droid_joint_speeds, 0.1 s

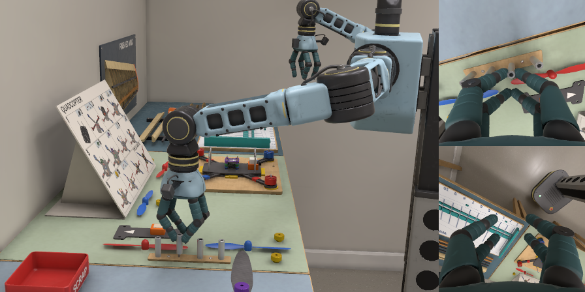R joints 117 98 -91 120 -80 114 70, 326 -422 255, 0 0 -100, -70 71 0, 42, tips 19 -29 131, 19 29 131, -19 29 131, -19 -29 131. L joints 90 90 -104 88 -90 76 -3, 392 553 51, 0 0 -100, 100 0 0, 7, tips 19 10 131, 19 -12 131, -19 -7 129, -19 6 129. Torso joints 722. Base. Camera 9 1534 509, 29 -92 -26, -95 -31 2

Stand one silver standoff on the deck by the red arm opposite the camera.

[0.00, 0.00, 0.00, -0.01, 0.00, 0.00, 0.00, 0.62, 0.000, 0.000, 0.000, 0.000, 0.000, 0.000, 0.000, 0.000, 0.000, 0.000, 0.000, 0.000, 0.16, 0.01, 0.29, 0.50, -0.06, 0.44, 0.32, 1.00, 0.000, 0.000, 0.000, 0.000, 0.000, 0.000, 0.000, 0.000, 0.000, 0.000, 0.000, 0.000, 0.000, 0.000, 0.000, 0.00]
